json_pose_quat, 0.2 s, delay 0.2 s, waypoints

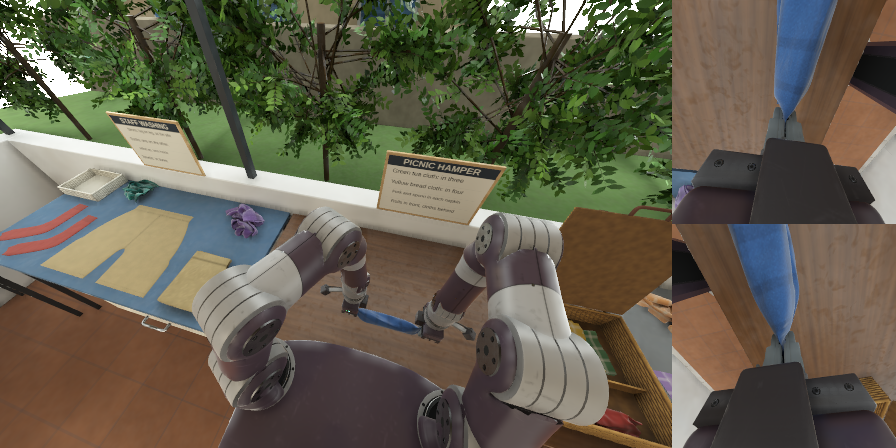R 309 -196 183, 1 -1 -100, 100 -6 1, 7. L 320 45 183, 0 0 -100, -100 4 0, 6. Base. Head 15 48. Camera 18 20 959, 64 17 -74, 26 -97 0
{"right": {"position": [0.309, -0.196, 0.183], "rotation": [0.007, 0.728, 0.685, 0.000], "gripper": 0.007}, "left": {"position": [0.320, 0.045, 0.183], "rotation": [0.001, -0.692, 0.722, -0.002], "gripper": 0.006}, "base": [0.000, 0.000, 0.000], "head": [0.262, 0.839]}

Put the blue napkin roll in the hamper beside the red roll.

{"right": {"rotation": [0.005, 0.727, 0.686, -0.001], "gripper": 0.006}, "left": {"rotation": [-0.001, -0.692, 0.722, -0.004], "gripper": 0.005}, "base": [-0.001, -0.007, 0.000]}
